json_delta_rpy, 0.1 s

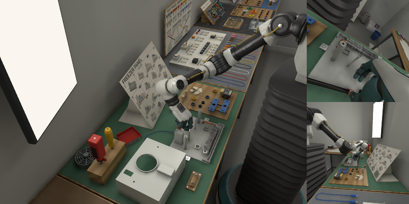R 377 -410 33, 0 -6 -100, -6 100 -6, 30, tips 15 24 125, 24 69 126, 6 69 125, -10 40 66, -22 39 60. Base. Camera 1110 88 927, -56 -52 -64, -67 75 -3

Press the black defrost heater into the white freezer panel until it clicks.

{"arm": {"position": {"x": -0.4, "y": 1.6, "z": 0.0}, "rotation": {"roll": -0.5, "pitch": -0.1, "yaw": 0.0}, "grip": 0.30}}
